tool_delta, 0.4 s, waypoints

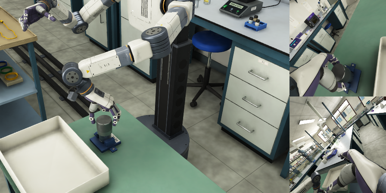R -421 540 1313, 53 15 -83, -83 -7 -55, 96, tips 15 -12 123, 21 106 124, 4 106 125, -13 107 122, -28 104 102. L -136 802 992, 0 100 0, -100 0 3, 64, tips 15 -7 125, 24 -86 125, 6 -86 126, -10 -40 66, -21 -39 59. Camera 1710, 1 57 82, 100 -2 0

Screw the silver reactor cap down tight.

R501500500 L499500498500500488500t500500500i500500500m500499500r500500500l500500500
